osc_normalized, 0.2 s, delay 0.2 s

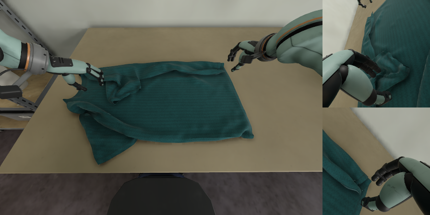R 606 -274 81, 17 0 -99, 99 0 17, 35, tips 12 15 105, 17 63 105, 3 64 105. L 491 225 90, 10 0 -100, -49 87 -5, 40, tips 12 -13 104, 18 -65 106, 3 -66 105. Base. Head 0 40. Camera 257 0 360, 49 0 -87, 0 -100 0

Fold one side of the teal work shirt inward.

[0.000, 0.000, 0.000, 0.000, 0.000, 0.000, 0.11, 0.000, 0.000, 0.000, 0.000, 0.000, 0.000, 0.000, 0.000, 0.000, 0.084, 0.057, -0.009, 0.000, 0.018, 0.186, 0.00, 0.000, 0.000, 0.000, 0.000, 0.000, 0.000, 0.000, 0.000, 0.000, 0.000, 0.000, 0.000, 0.000, 0.000]
